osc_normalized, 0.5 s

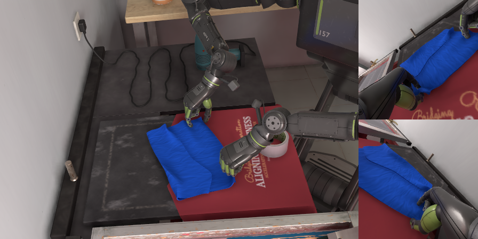R 428 -286 17, 5 3 -100, 92 -40 3, 23, tips 15 21 124, 15 74 126, 6 43 74, -10 40 66, -22 39 60. L 526 -68 16, 2 -7 -100, -81 58 -6, 0, tips 16 -37 122, 17 -58 124, 7 -43 69, -10 -41 62, -21 -40 56. Camera 1164 428 946, -50 -55 -66, -68 72 -8

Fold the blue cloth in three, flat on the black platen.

[0.001, 0.004, -0.009, 0.000, 0.000, 0.000, 1.00, 0.005, 0.102, -0.016, 0.011, -0.090, -0.022, 0.001, 0.000, -0.034, 0.001, 0.000, -0.032, 0.004, 0.006, -0.020, -0.001, -0.002, -0.013, 0.000, 0.000, 0.000, 1.00, -0.003, -0.007, -0.004, 0.001, 0.013, -0.005, 0.001, -0.001, -0.030, -0.006, -0.006, -0.026, -0.001, -0.011, -0.021]
